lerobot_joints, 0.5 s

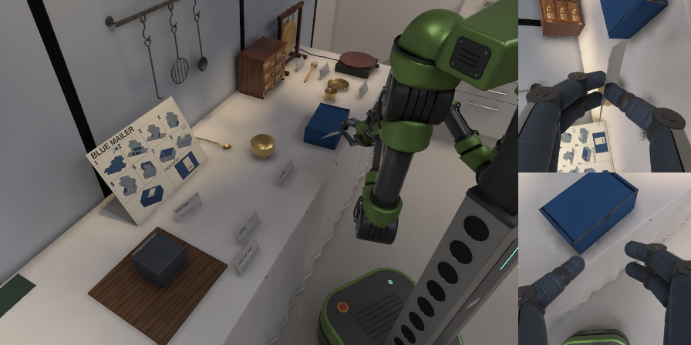R joints -2 -14 135 39 -77 82, 498 -139 234, 72 0 -70, 0 -100 0, 40, tips 0 -29 146, 12 28 146, -12 28 146. L joints -41 -11 134 -14 -105 35, 452 44 228, 88 0 -47, -47 0 -88, 0, tips 0 7 143, 12 -6 146, -12 -8 145. Torso joints 618. Base. Camera -365 825 1006, 65 -35 -67, -46 -89 1
{"right_j1.pos": -2.4, "right_j2.pos": -14.2, "right_j3.pos": 135.0, "right_j4.pos": 39.3, "right_j5.pos": -77.2, "right_j6.pos": 81.8, "right_grip.pos": 31, "right_thumb_x.pos": 0.0, "right_thumb_y.pos": -28.7, "right_thumb_z.pos": 145.5, "right_index_x.pos": 11.5, "right_index_y.pos": 27.8, "right_index_z.pos": 146.4, "right_middle_x.pos": -11.5, "right_middle_y.pos": 28.2, "right_middle_z.pos": 146.5, "left_j1.pos": -40.5, "left_j2.pos": -11.2, "left_j3.pos": 133.5, "left_j4.pos": -14.5, "left_j5.pos": -104.8, "left_j6.pos": 34.7, "left_grip.pos": 0, "left_thumb_x.pos": 0.0, "left_thumb_y.pos": 6.8, "left_thumb_z.pos": 143.5, "left_index_x.pos": 11.5, "left_index_y.pos": -6.3, "left_index_z.pos": 145.6, "left_middle_x.pos": -11.5, "left_middle_y.pos": -7.5, "left_middle_z.pos": 145.3, "t1.pos": 617.9, "forward.pos": 0.0, "left.pos": 0.0, "turn_left.pos": 0.0}

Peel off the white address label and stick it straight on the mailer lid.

{"right_j1.pos": -2.3, "right_j2.pos": -14.1, "right_j3.pos": 134.9, "right_j4.pos": 39.4, "right_j5.pos": -77.2, "right_j6.pos": 81.8, "right_grip.pos": 31, "right_thumb_x.pos": 0.0, "right_thumb_y.pos": -29.0, "right_thumb_z.pos": 145.5, "right_index_x.pos": 11.5, "right_index_y.pos": 28.4, "right_index_z.pos": 145.9, "right_middle_x.pos": -11.5, "right_middle_y.pos": 27.8, "right_middle_z.pos": 146.8, "left_j1.pos": -40.5, "left_j2.pos": -11.2, "left_j3.pos": 133.5, "left_j4.pos": -14.5, "left_j5.pos": -104.8, "left_j6.pos": 34.7, "left_grip.pos": 0, "left_thumb_x.pos": 0.0, "left_thumb_y.pos": 2.3, "left_thumb_z.pos": 141.6, "left_index_x.pos": 11.5, "left_index_y.pos": -1.3, "left_index_z.pos": 143.5, "left_middle_x.pos": -11.5, "left_middle_y.pos": -2.8, "left_middle_z.pos": 143.3, "t1.pos": 617.9, "forward.pos": 50.9, "left.pos": -145.2, "turn_left.pos": 10.3}
